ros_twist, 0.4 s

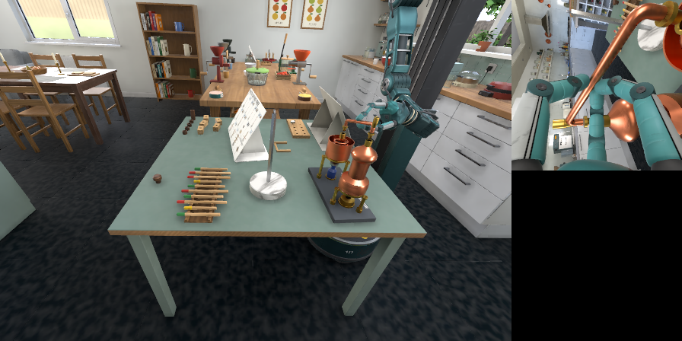R 254 429 318, 93 28 -24, -32 26 -91, 4, tips 0 -19 151, 5 3 147, -6 3 147. Base. Camera 534 1176 594, 9 -82 -57, -99 -13 4

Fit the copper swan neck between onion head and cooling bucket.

twist: {linear: {x: -0.002, y: -0.001, z: -0.020}, angular: {x: 0.06, y: 0.00, z: 0.05}}
gripper: {position: 0.010}
thumb: {thumb_x: 0.000, thumb_y: 0.000, thumb_z: 0.000}
index: {index_x: 0.000, index_y: 0.000, index_z: 0.000}
middle: {middle_x: 0.000, middle_y: 0.000, middle_z: 0.000}
cmd_vel: {linear: {x: 0.000, y: 0.000}, angular: {z: 0.000}}
